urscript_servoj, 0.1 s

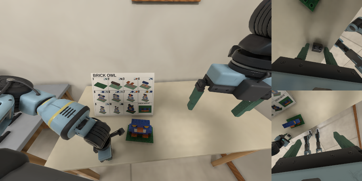R joints 123 39 -63 116 -70 115 -97, 397 -171 359, 0 0 -100, 0 -100 0, 110. L joints 116 42 -125 134 63 -65 37, 315 181 19, 1 0 -100, -87 -49 0, 50. Torso joints 411. Base. Camera 194 16 566, 74 14 -65, 19 -98 0
servoj([2.1456, 0.6773, -1.1054, 2.0240, -1.2258, 2.0042, -1.6975]) # right
rq_move(0) # right
servoj([2.0304, 0.7321, -2.1882, 2.3454, 1.1049, -1.1418, 0.6531]) # left
rq_move(138) # left
set_torso([0.411])
set_base([0.000, 0.000, 0.0000])

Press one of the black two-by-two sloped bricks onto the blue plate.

servoj([2.0200, 0.7298, -2.1911, 2.3380, 1.0942, -1.1380, 0.6537]) # left
rq_move(206) # left
